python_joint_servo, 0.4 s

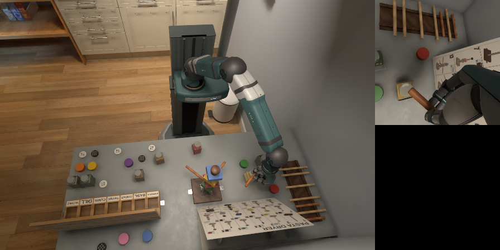R joints -23 45 74 54 -21, 602 227 199, -33 -38 -87, 64 58 -50, 6, tips 14 36 124, 21 57 125, 3 57 126. Torso joints 696. Base. Camera 846 -148 1115, -50 8 -86, 11 99 3
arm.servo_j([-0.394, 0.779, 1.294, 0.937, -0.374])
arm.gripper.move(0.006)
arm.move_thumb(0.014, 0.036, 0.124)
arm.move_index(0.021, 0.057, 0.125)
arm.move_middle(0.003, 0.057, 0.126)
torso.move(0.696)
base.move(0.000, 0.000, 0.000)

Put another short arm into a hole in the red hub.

arm.servo_j([-0.319, 0.735, 1.380, 0.877, -0.141])
arm.gripper.move(0.000)
arm.move_thumb(0.015, 0.054, 0.117)
arm.move_index(0.020, 0.045, 0.120)
arm.move_middle(0.004, 0.050, 0.122)
